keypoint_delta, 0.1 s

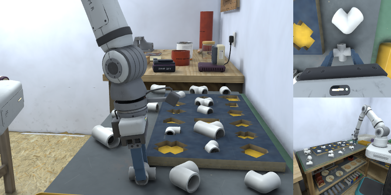R -14 307 624, 13 99 0, -6 0 -100, 56. Base. Camera 349, 0 24 97, 100 1 0

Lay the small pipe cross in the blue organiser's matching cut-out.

R500499500500500490501500510
